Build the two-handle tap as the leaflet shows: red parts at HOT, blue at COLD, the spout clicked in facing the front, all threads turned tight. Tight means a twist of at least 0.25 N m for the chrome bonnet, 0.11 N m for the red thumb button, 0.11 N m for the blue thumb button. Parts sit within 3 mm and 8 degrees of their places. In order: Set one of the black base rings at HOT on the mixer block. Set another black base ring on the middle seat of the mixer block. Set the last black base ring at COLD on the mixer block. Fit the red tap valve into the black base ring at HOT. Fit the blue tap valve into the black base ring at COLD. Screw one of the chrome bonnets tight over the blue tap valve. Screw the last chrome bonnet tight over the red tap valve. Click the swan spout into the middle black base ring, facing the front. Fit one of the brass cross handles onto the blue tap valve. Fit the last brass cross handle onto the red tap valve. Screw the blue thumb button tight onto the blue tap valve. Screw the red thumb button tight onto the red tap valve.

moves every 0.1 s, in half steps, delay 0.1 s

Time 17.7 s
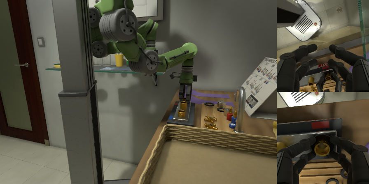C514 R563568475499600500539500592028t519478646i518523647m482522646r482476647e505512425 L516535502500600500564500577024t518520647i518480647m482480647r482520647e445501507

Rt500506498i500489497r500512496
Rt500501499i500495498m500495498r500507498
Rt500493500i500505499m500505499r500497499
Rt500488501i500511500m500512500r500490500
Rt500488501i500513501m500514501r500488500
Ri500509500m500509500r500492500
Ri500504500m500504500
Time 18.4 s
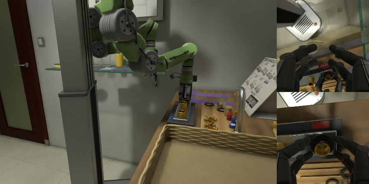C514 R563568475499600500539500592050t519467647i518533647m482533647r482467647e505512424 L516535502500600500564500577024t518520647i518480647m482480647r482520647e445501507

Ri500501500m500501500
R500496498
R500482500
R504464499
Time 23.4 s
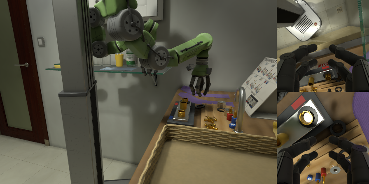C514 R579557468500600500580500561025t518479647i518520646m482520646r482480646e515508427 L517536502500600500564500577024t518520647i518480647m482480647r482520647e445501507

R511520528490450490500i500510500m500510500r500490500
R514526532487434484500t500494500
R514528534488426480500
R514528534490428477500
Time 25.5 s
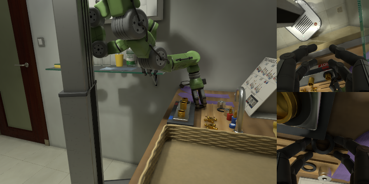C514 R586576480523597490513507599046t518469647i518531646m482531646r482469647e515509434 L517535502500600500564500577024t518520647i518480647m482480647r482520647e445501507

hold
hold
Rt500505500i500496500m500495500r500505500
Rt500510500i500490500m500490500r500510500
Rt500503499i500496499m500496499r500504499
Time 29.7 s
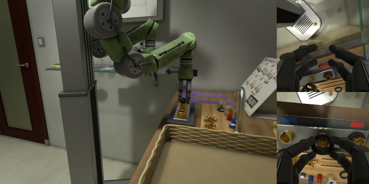C514 R555557451500600500522500597029t519478646i518523646m482522646r482476647e492513411 L516535501500600500564500577024t518520647i518480647m482480647r482520647e445501507

R500536500
R500538500
R498534500
R498526498
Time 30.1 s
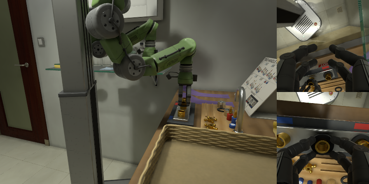C514 R555564451500600500522501597029t519478646i518523646m482522646r482476647e491515411 L516535501500600500564500577024t518520647i518480647m482480647r482520647e445501507

hold
R500504498
hold
hold
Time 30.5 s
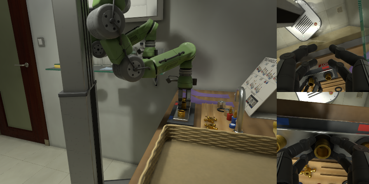C514 R555568451500600500522500597029t519478646i518523646m482522646r482476646e490516410 L516535501500600500564500577024t518520647i518480647m482480647r482520647e445501507

Rt499504499m500493498
Rt499500500i500496499m500497499r500505499
Rt499493501i500505500m500506500r500496500
Rt499488501i500511501m500512501r500489500
Rt500487500i500512500m500513500r500488500
Rt500493500i500508500m500508500r500492500
Ri500503500
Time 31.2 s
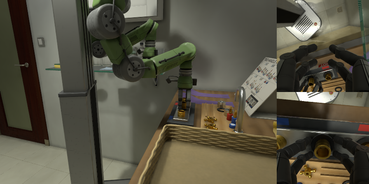C514 R555568451500600500522500597048t518467647i518532647m482531647r482468647e490516410 L516535501500600500564500577024t518520647i518480647m482480647r482520647e445501507

hold
R498496500
R500478500
R504460499500498500500
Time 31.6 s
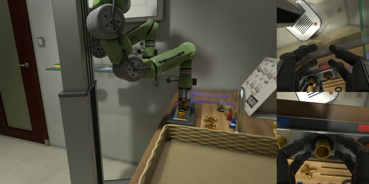C514 R555567451500600500522500597054t518465647i518535647m482534646r482465646e490516410 L516535501500600500564500577024t518520647i518480647m482480647r482520647e445501507

R522448498500486500500
R546446498500468500500
R578460504500442500500
R602478514500420500500
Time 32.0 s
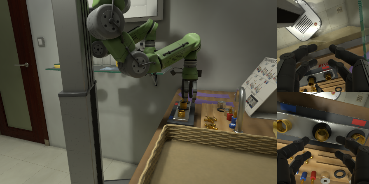C514 R562557451500600500506500600054t518465647i518535647m482534646r482465646e495513413 L516535501500600500564500577024t518520647i518480647m482480647r482520647e445501507

R616492526500404500500
R622500533500396500500
R622508535500394500500
R618514534502400498500
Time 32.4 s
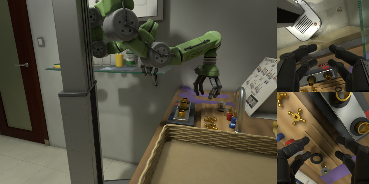C514 R587556457499600499439500580054t518465647i518535647m482534646r482465646e516505422 L517535501500600500564500577024t518520647i518480647m482480647r482520647e445501507

R607520532502416498500
R588526525501436496500
R556532517503460495500
R526536510503482495500
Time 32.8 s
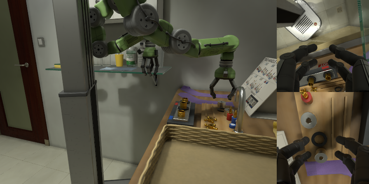C514 R608561463499600499406499535054t518465647i518535647m482534646r482465646e537493431 L517535502500600500564500577024t518520647i518480647m482480647r482520647e445501507

R509526503
hold
hold
hold
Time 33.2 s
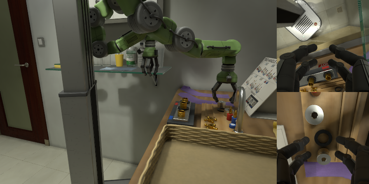C514 R610565464500600500405500531054t518465647i518535647m482534646r482465646e541491432 L516535501500600500564500577024t518520647i518480647m482480647r482520647e445501507

R496512501500500500500
R496528501
R498538498
R498542498
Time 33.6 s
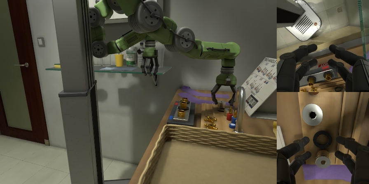C514 R610569464500600500405500531054t518465647i518535647m482534646r482465646e541491432 L517535502500600500564500577024t518520647i518480647m482480647r482520647e445501507

R496536499
R496526499
R498512498
hold
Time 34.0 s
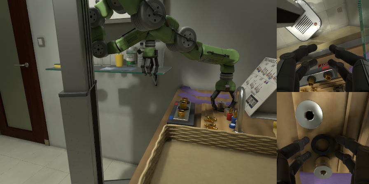C514 R610577464500600500405500531054t518465647i518535647m482534646r482465646e543491433 L517535502500600500564500577024t518520647i518480647m482480647r482520647e445501507

hold
Rt500503500i500497500m500498500r500503500
R500496500t500508500i500492500m500492500r500508500
Rt500512500i500488500m500488500r500512500
Rt500511500i500488500m500488500r500512500
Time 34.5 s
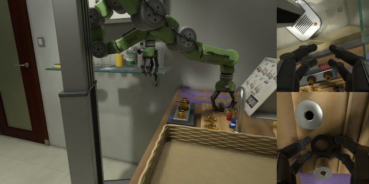C514 R610576464500600500405500531044t518470647i518530647m482530646r482470647e543491433 L517535501500600500564500577024t518520647i518480647m482480647r482520647e445501507

Rt500503499i500495499m500495499r500505499
Rt500507498i500490497m500491497r500510497
Rt500507498i500489497m500490497r500510497
Ri500488497m500490498r500512497
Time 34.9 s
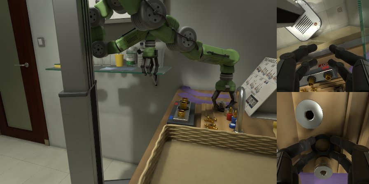C514 R610576464500600500405500531029t518478646i518523646m482522646r482476646e543491433 L516535502500600500564500577024t518520647i518480647m482480647r482520647e445501507

Rt500508498i500487496m500488497r500513496
Ri500486496r500514496
R498496498m500488496
R498490498i500486495
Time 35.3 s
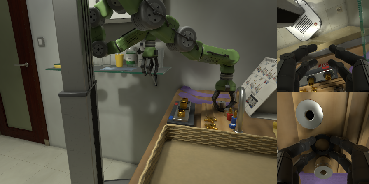C514 R610576464500600500405500531029t519478646i518523647m482522646r482476647e543491433 L517535502500600500564500577024t518520647i518480647m482480647r482520647e445501507

R498478498t499509497m500487496r500515495
R493466497i500485495
R484450489
R468440481r500516495
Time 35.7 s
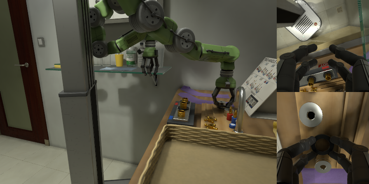C514 R609571464500600500405500531029t519478646i518523647m482522646r482476647e541492432 L517535502500600500564500577024t518520647i518480647m482480647r482520647e445501507

R443442467
R421450453500498502500
R405462446500496502500
R398470441498494502500
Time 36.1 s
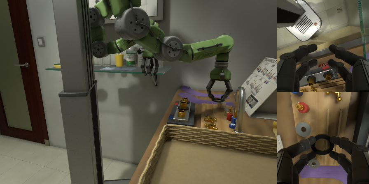C514 R597559456501600501405500530029t519478646i518523647m482522646r482476647e528500426 L516535502500600500564500577024t518520647i518480647m482480647r482520647e445500507

R396478439
R398482441498496502500
R396486441500496502500
R396488439498494502500
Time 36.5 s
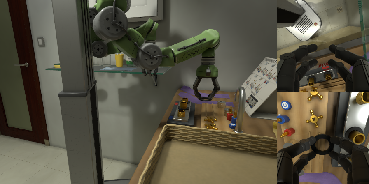C514 R575554444501600501404501527029t519478646i518523647m482522646r482476647e507506416 L516535501500600500564500577024t518520647i518480647m482480647r482520647e445500507

R396492439
R400498443498496502500e400488461 Le500502500
R412510451
R432520461498498502500
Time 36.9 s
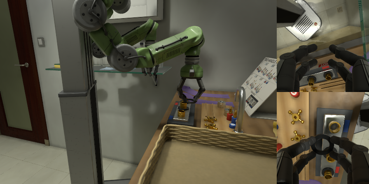C514 R554553431501600501403501524029t519478646i518523647m482522646r482476647e485507407 L516535501500600500564500577024t518520647i518480647m482480647r482520647e445501507

R459532477498498502500
R482536489
R495524497
hold
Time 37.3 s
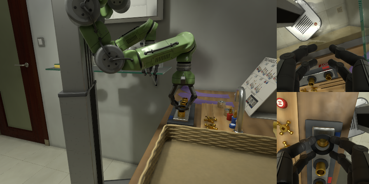C514 R546559427500600500403500523029t519478646i518523647m482522646r482476647e474507403 L516535501500600500564500577024t518520647i518480647m482480647r482520647e445501507

R500500500
hold
R498502500
R496516501
R496532503
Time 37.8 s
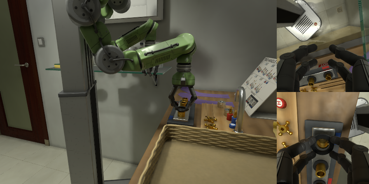C514 R547560427500600500403500523029t519478646i518523647m482522646r482476647e474508403 L516535501500600500564500577024t518520647i518480647m482480647r482520647e445501507

R498538500
R498534500
R498520500
hold
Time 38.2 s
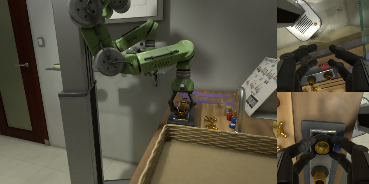C514 R546566427500600500403500523029t519478646i518523647m482522646r482476647e474510403 L516535501500600500564500577024t518520647i518480647m482480647r482520647e445501507

hold
R500500498
Rt500505498i500490497m500492497r500510497
Rt500496500i500501499m500502499r500500499
Rt499490500i500508500m500509500r500493500
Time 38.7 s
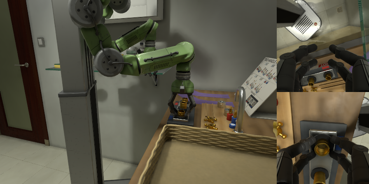C514 R546568427500600500403500523029t519478646i518523647m482522646r482476647e474510403 L516535501500600500564500577024t518520647i518480647m482480647r482520647e445501507

Rt499489501i500510500m500511501r500491500
Rt500493501
Rt500498500i500503500m500504500r500497500
Rm500501500
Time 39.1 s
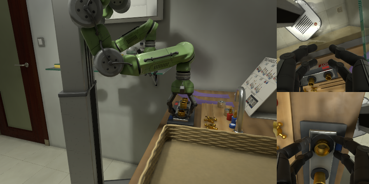C514 R546568427500600500403500523048t518468647i518532646m482532647r482468646e473510403 L516535501500600500564500577024t518520647i518480647m482480647r482520647e445501507

R500496500
R500480500
R504462501502496500500
R523452504502486500500
R546450506500472500500
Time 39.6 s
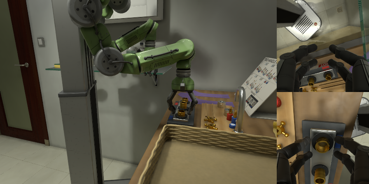C514 R547564427500600500402500522048t518468646i518532646m482532647r482468646e474509403 L516535501500600500564500577024t518520647i518480647m482480647r482520647e445501507

R575460513498450500500
R600472517500428500500
R615478518500410500500
R619480517500400500500
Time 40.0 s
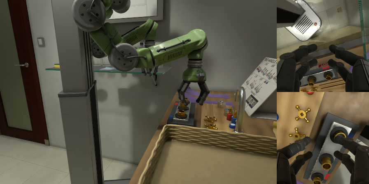C514 R561555430500600500401500487048t518468646i518532646m482532647r482468646e489506408 L516535501500600500564500577024t518520647i518480647m482480647r482520647e445501507

R621484519500400500500
R617488518502404498500
R602494514502420498500
R583502512501440496500
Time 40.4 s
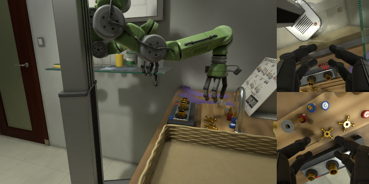C514 R587552434498600500434499425048t518468646i518532646m482532647r482468646e514498414 L517535501500600500564500577024t518520647i518480647m482480647r482520647e445501507

R552518509501464496500
R525530504500484498500
R506522501500496498500
R500508500
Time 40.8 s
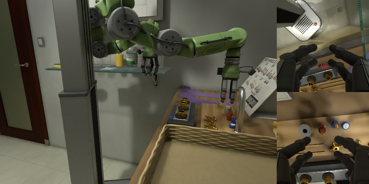C514 R600556436498600500460499408048t518468646i518532646m482532647r482468646e526495417 L517535501500600500564500577024t518520647i518480647m482480647r482520647e445501507

hold
hold
R500498502502514498500t500503500i500497500m500497500r500503500
R503498504502530498500t500508500i500492500m500492500r500508500
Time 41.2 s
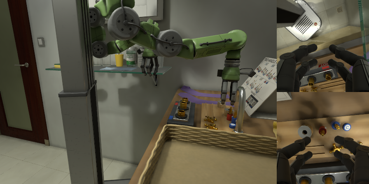C514 R600557436499600500460499408048t518468646i518532646m482532647r482468646e526495417 L516535501500600500564500577024t518520647i518480647m482480647r482520647e445501507

R505498503500548500500t500509500i500492500m500491500r500508500
R505498505500562500500t500504499i500494499m500494499r500506499
R505500507500570500500t500501500i500499500m500499500r500501500
R505500505500568500500t500504500i500496500m500496500r500504500
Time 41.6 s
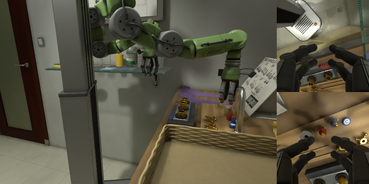C514 R601557437500600500432500426032t518476646i518524646m482524646r482476646e527496417 L517535501500600500564500577024t518520647i518480647m482480647r482520647e445501507

R503498504500556498500t500503501
R503496504500540498500t500501500i500499500m500499500r500501500
R500498502500520500500t500504499i500493498m500493498r500507498
R500500500500506500500t500501500i500499500m500499500r500501500
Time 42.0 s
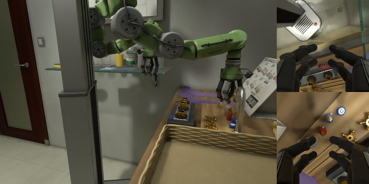C514 R602557438501600500408501460027t518479647i518521646m482521646r482479646e528497418 L517535501500600500564500577024t518520647i518480647m482480647r482520647e445501507

Rt500503499i500497499m500496499r500503499
Rt500499500i500502501m500502501r500498501
Ri500501501
R498510498t500499501
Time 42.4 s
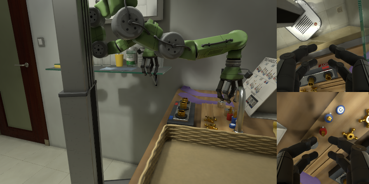C514 R603557438501600500407500463022t518481646i518519646m482519646r482481646e528497418 L517535501500600500564500577024t518520647i518480647m482480647r482520647e445501507

R498524498
R496538499500498502500
R498542500
R498536500
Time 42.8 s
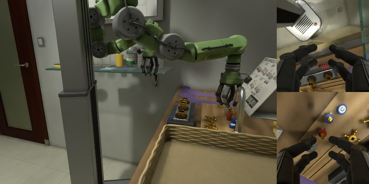C514 R602563438499600500408499462024t518480647i518520646m482520646r482480646e528498418 L516535501500600500564500577024t518520647i518480647m482480647r482520647e445501507

R498526500
R498512498
hold
hold
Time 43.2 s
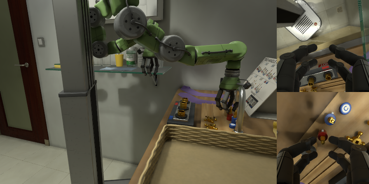C514 R602568438499600500408499462024t518480647i518520646m482520646r482480646e528499418 L517535501500600500564500577024t518520647i518480647m482480647r482520647e445501507

hold
Rt500503500i500497500m500498500r500502500
Rt500505500i500495500m500495500r500504500
Rt500505500
R498500500t500505500i500495500m500495500r500504500
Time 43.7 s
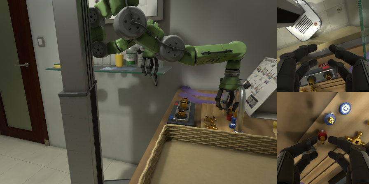C514 R602568438500600500408500462019t518483647i518518647m482518647r482481646e528500418 L517535501500600500564500577024t518520647i518480647m482480647r482520647e445501507

Rt500505500i500495500m500495500r500504500
Rt500505500i500495500m500495500r500504500
Rt500505500i500495500m500495500r500504500
Rt500503500i500495500m500495500r500504500
